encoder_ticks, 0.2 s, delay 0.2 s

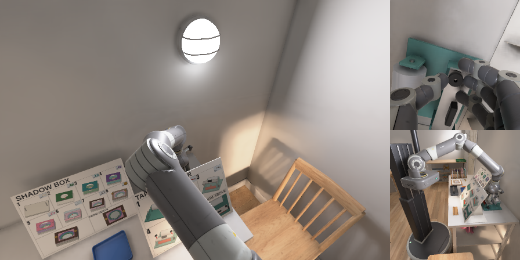R joints -48 65 -43 80 32 64 113, 659 235 97, 0 0 -100, -74 -67 0, 23, tips 0 -23 177, 30 13 176, 0 24 178, -30 12 176. Torso joints 858. Base. Camera 25 156 937, 77 -1 -64, -1 -100 0
1503,2786,1558,2963,2413,2771,3330,23,0,-23,177,30,13,176,0,24,178,-30,12,176,858,0,0,2048

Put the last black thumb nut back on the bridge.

1586,2726,1706,2966,2271,2696,2823,36,0,-30,176,30,26,178,0,29,178,-30,25,178,858,0,0,2048
